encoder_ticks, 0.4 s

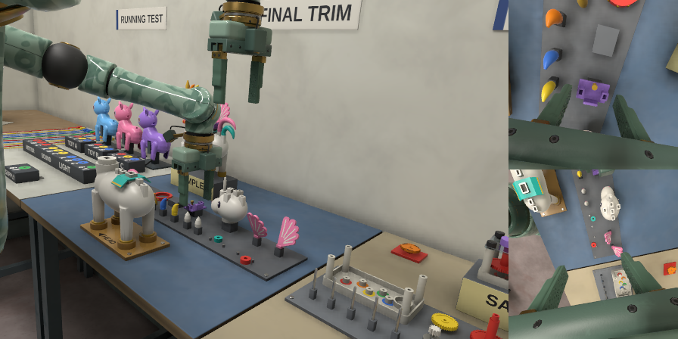R joints 122 40 -107 100 -104 104 -62, 481 -193 302, 0 0 -100, 100 -7 0, 76. L joints 79 -7 -91 43 104 -94 -15, 554 -23 50, 0 1 -100, 100 -7 0, 60. Torso joints 339. Base. Camera -50 -652 355, 77 59 -25, 62 -78 8
3433,2501,832,3190,860,3234,1345,76,2947,1969,1015,2532,3236,984,1880,60,339,0,0,2048

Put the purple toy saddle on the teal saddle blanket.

3433,2501,832,3190,860,3234,1345,76,2925,1954,1013,2496,3214,1012,1851,60,339,0,0,2048
